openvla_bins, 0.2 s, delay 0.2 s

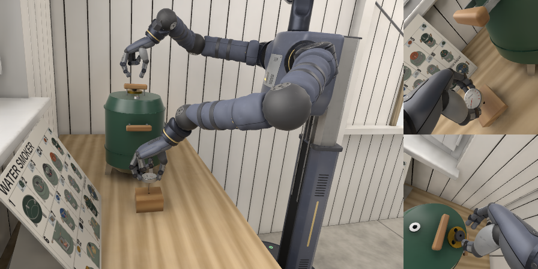R -243 -221 1081, -9 95 30, -100 -8 -2, 30, tips 14 24 124, 24 69 125, 6 69 125, -10 40 66, -22 39 59. L -158 124 897, -9 95 31, 100 8 4, 39, tips 15 -19 124, 23 -73 125, 5 -73 125, -10 -41 57, -22 -42 51. Base. Camera 1251, 8 -95 -30

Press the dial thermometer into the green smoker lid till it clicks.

119 110 159 128 128 128 80 128 128 128 128 128 128 128 128 128 128 128 128 128 128 128 130 91 119 128 128 128 65 128 128 128 128 128 128 128 128 128 128 128 128 128 128 128 128 128 128
